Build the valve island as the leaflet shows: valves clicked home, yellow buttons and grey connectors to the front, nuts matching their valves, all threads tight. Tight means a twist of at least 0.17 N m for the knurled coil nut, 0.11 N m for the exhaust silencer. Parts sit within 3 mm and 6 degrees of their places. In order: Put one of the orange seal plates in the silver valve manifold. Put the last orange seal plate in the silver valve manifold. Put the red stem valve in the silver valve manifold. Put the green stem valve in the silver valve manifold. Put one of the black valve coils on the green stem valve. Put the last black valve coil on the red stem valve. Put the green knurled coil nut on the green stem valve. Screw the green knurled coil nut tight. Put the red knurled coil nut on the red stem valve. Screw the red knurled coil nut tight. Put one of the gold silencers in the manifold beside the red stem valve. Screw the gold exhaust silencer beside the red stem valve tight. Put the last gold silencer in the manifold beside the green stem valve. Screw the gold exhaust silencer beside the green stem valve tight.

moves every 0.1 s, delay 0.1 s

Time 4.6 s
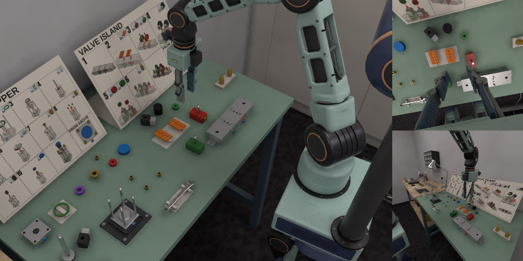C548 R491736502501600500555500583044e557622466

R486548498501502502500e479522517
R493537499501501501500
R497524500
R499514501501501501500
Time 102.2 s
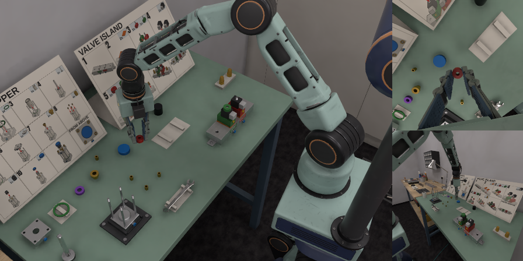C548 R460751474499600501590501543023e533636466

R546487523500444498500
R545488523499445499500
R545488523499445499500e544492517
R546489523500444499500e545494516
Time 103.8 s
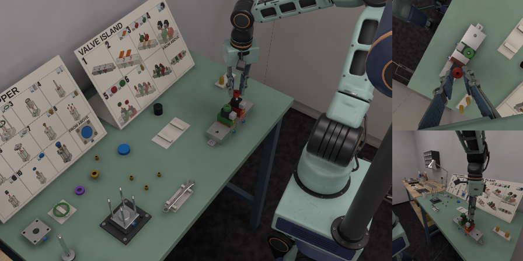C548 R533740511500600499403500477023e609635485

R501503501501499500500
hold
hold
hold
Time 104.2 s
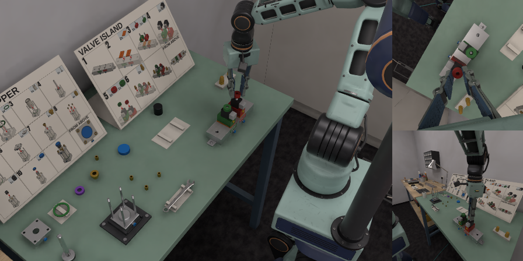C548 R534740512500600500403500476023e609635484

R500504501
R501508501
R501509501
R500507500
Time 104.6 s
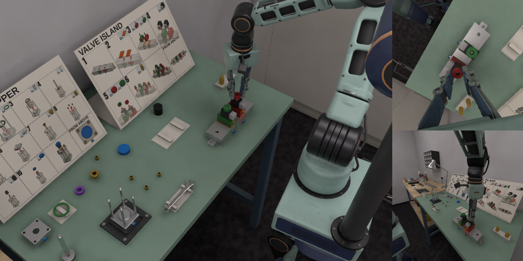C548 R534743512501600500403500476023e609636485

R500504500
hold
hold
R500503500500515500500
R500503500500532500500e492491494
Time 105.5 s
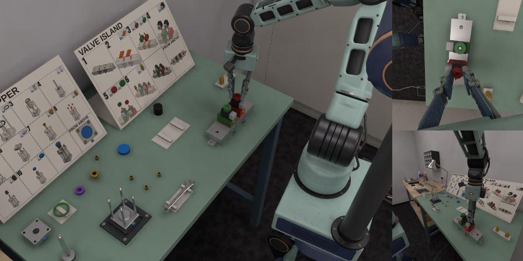C548 R534744512499600499411500546023e602628479

R499502500500557500500
R500502500500557500500
R499502500500557500500e480488487
R499502500500557500500
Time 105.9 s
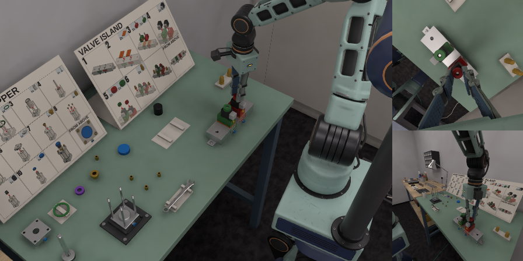C548 R534744512499600500466500594023e596623474

R499502500500557500500
R499502500500556500500
R499502500500557500500e485494491
R499502500500557500500
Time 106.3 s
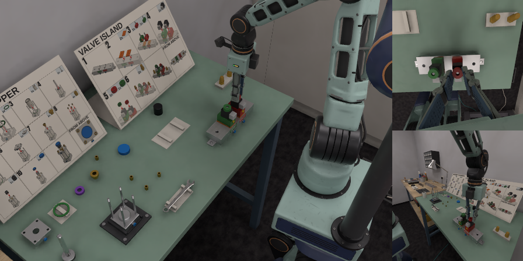C548 R534744512500600500549500587023e587619468

R499502500500557501500
R499502500500557501500
R499502500500556500500
R499502500500557500500e489498495
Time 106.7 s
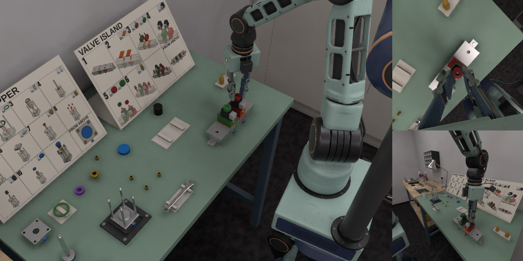C548 R534744512500600501598500521023e581617464

R499502500500558501500
R499502500500557501500
R499502500500557501500
R499502500500557500500
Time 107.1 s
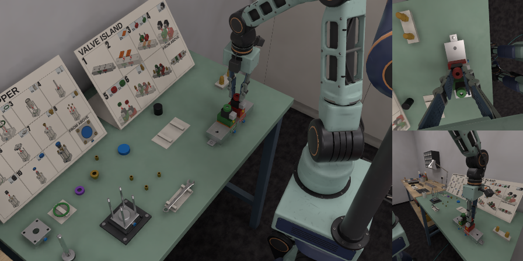C548 R534744512500600500574500432023e575615461

R499501500500557500500e492499496
R500501500500556501500
R500501500500549501500
R499501500500538500500
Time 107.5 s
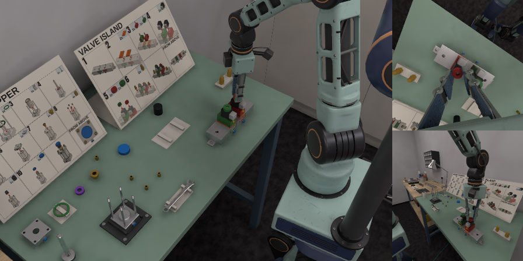C548 R534744512500600500508500400023e572615459

R499501500500522500500
hold
R500501500500501500500
hold
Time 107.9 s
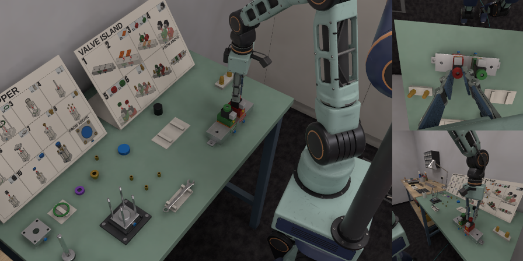C548 R534744512500600500472500404023e570615458

R500501500500500500515
R500501500500500500508
hold
hold
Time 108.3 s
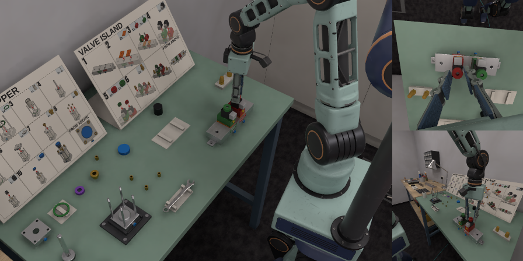C548 R534744512500600500472500404032e570615458

R500500500500497500500
R500499500500485500500
R500498500500470500500
R500498500500456500500e509500504
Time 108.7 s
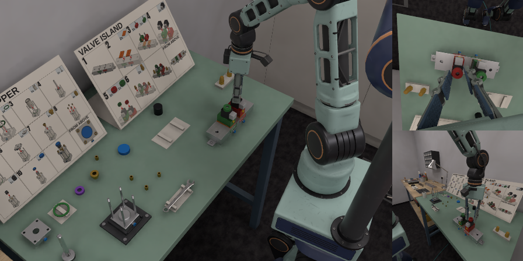C548 R534744512500600500495500400031e571615458

R500498500500448500500
R501499500500444500500
R500500499500444500500
R500500500500444499500e511503507
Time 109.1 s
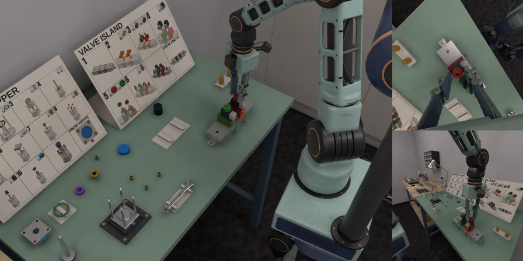C548 R534743512500600500570500428031e575615460

R500500500500444499500
R500500501499444500500
R499500500499444500500
R500500500500444500500
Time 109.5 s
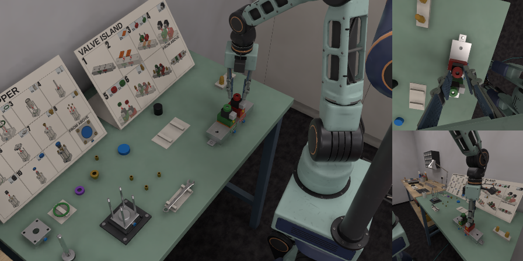C548 R534743512500600500600500494032e579616463

R500500500500444500500e514504508
R500500500500444500500
R500500500500445500500
R500500500500444500500e515506511
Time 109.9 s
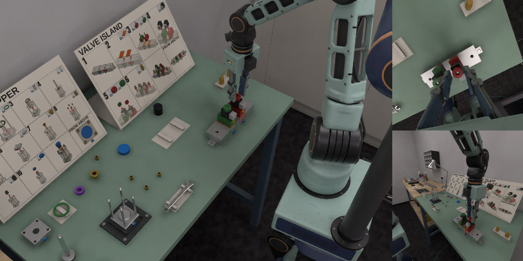C548 R534743512500600500570500571032e584618466

R500501500500444500500
R501501501500444500500
R500500500500444499500e518511514
R500500499500445499500
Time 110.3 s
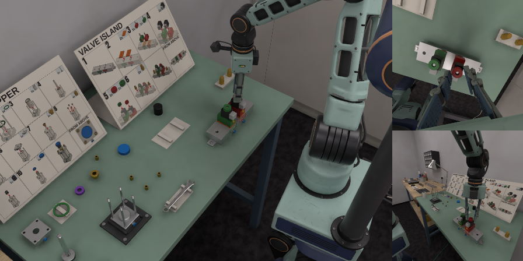C548 R534743512500600500492500600032e591620471

R500500500500444500500
R500500500499444500500
R500500500500444500500e521517517
R500501500500444500500
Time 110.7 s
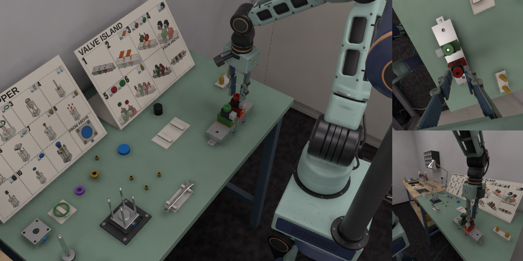C548 R534743512500600500414500551032e602628479

R500502500500446500500
R500502500500453500500
R500502500500462500487
R500501500500478500500e508511508
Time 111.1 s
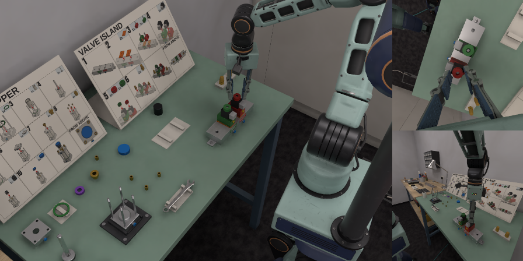C548 R534743512500600500401500488031e607633484

hold
hold
R500500500500503500500
R500500500500516500493
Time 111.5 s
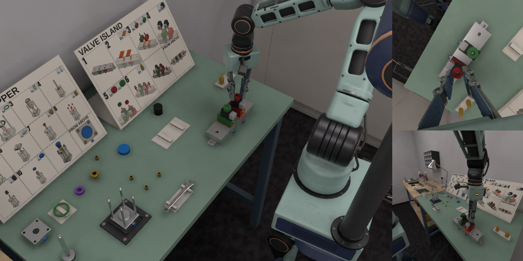C548 R534744512500600500403500477023e609636486

R500500500500531500504
R500500500500543500500
R500500500500552500500
R500500500500556500500e482483485
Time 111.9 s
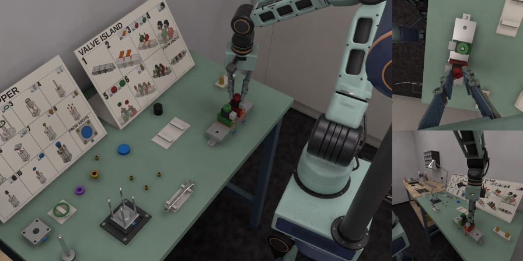C548 R534744512500600500404500527023e605632482

R500500500500556500500
R500500500500556500500
R500500500500555499500
R500500500500556499500e481489487
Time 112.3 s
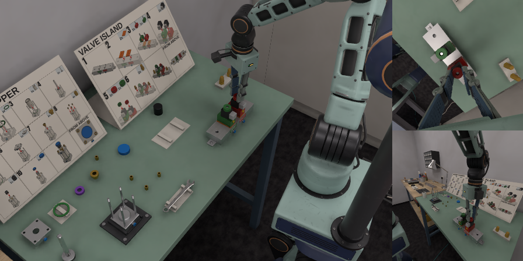C548 R534744512500600499467500595023e594623474

R500500500500555500500
R500500500500556500500
R500500500500556500500e484492490
R500500500500556500500
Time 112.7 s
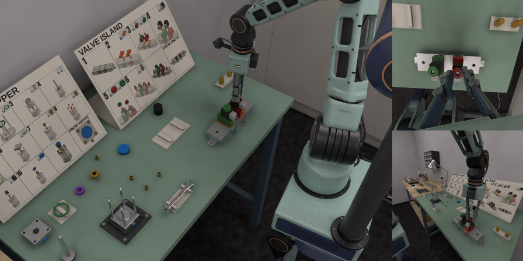C548 R534744512500600500540500592023e588620469

R500500500500555500500
R500500500500556500500
R500500500500556500500e489497492
R500500499500556500500
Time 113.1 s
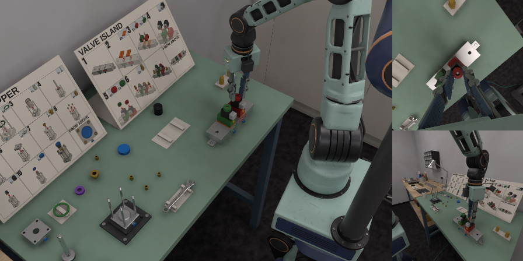C548 R534744512500600500595500530023e582617465

R500500499500556500500
R500500500500556500500
R500500500500556500500e491498496
R500500500500556500500
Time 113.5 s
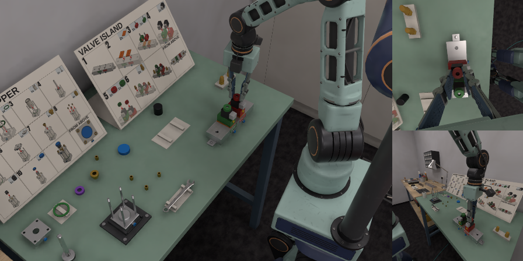C548 R534744512500600500586500448023e577616462

R500500500500556500500
R500500500500556500500
R500500500500555500500
R500500500500548500500
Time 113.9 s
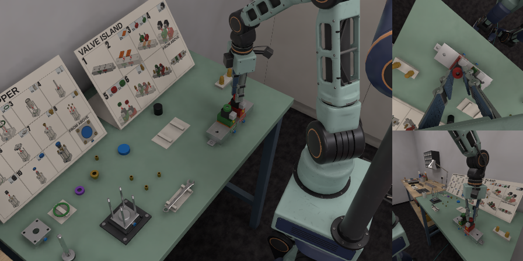C548 R534744512500600500518500402023e573615460

R500500500500537500500e497500498
R500500500500521500500
R500500500500507500500
hold
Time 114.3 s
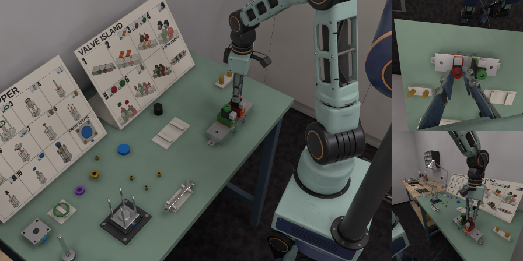C548 R534744512500600500473500404023e571615458

hold
R500500500500500500514
R500500500500500500508
hold
hold
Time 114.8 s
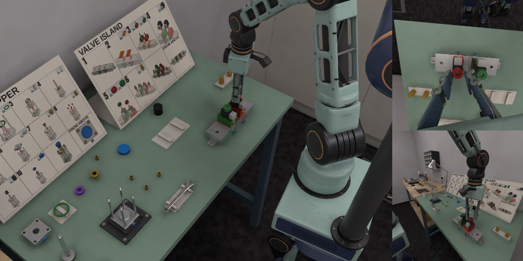C548 R534744512500600500472500404032e571615458

R500500500500498500500
R500500500500485500500
R500499500500470500500
R500499500500456500500
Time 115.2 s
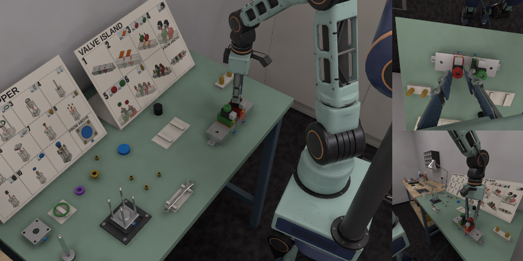C548 R534744512500600500481500402032e571615459

R500498500500448500500
R500499499500445500500e511501505
R500500499500444500500
R501500500500444499500
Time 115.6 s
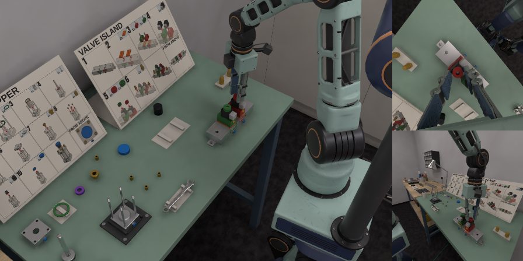C548 R534743512500600500553500415032e574615460

R500500501500444499500
R500500501499444500500e512503508
R500500500499444500500
R500500500500444500500
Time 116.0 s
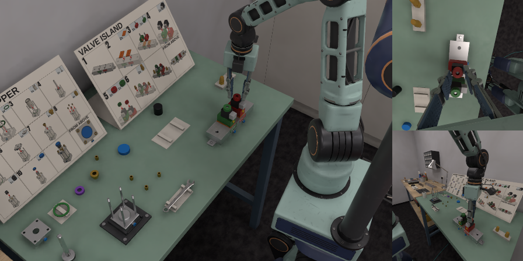C548 R534743512500600500600500494032e580616463

R500500499500444500500e513503509
R500500500500444500500
R500500501500444500500
R500500500500444500500e515507511
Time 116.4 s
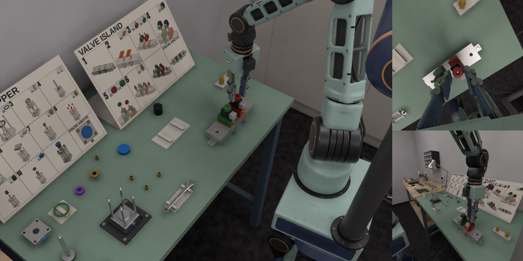C548 R534743512500600500577500563032e584617466

R500500500500444500500
R501500500500444500500
R500501500500444500500e518511513
R500501500500444499500
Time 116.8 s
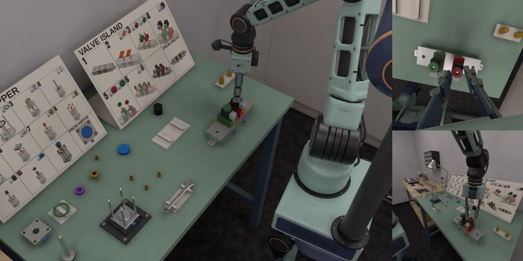C548 R534743512500600500503500600032e591620470

R500500501500444499500
R499500500500445500500e520514516
R500500499499445500500
R501501500499444500500
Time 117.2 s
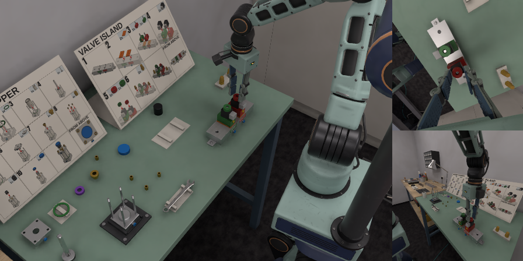C548 R534743512500600500427500568032e599626477

R500502500500445500500
R499502500500452500500e516518514
R500501500500462500487
R500501500500479500500
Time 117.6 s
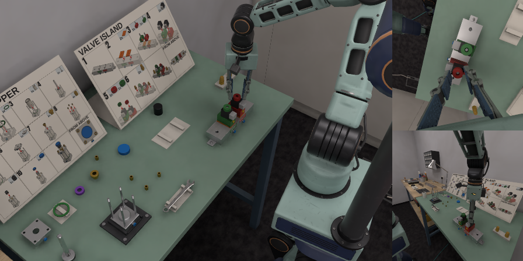C548 R534744512501600500400500495032e606633484

hold
R500500499500499500500
R500500499500503500500
R500500499500516500493
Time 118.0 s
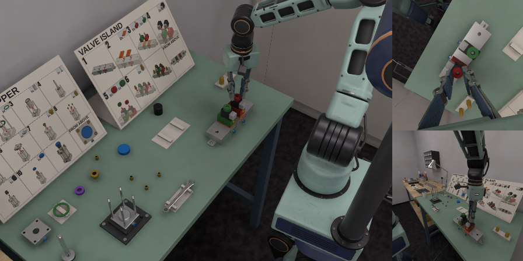C548 R534744512500600500403500476023e608635485

R500500499500530500504
R500500499500543500500e488486490
R500500499500552500500
R500500500500556500500
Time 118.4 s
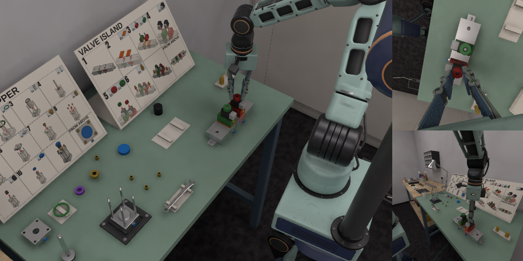C548 R534744512500600500404501528023e602629480

R500500500500555500500
R500500500500555500500
R500500500500556500500e482489487
R500500500500556500500
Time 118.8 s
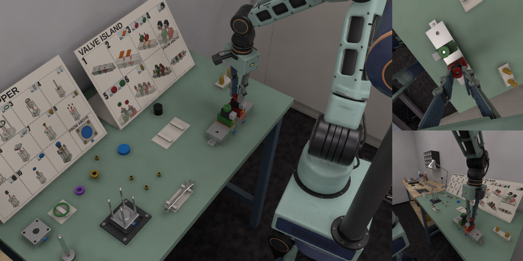C548 R534744512500600499457500590023e594623474

R500500500500556499500
R500500500500556499500
R500500500500555500500e485493490
R500500500500556500500
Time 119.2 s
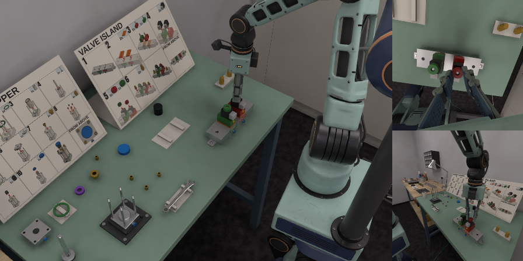C548 R534744512500600499530500595023e588619469

R500500500500557500500
R500500500500556500500
R500500500500555500500e489497493
R500500500500556500500
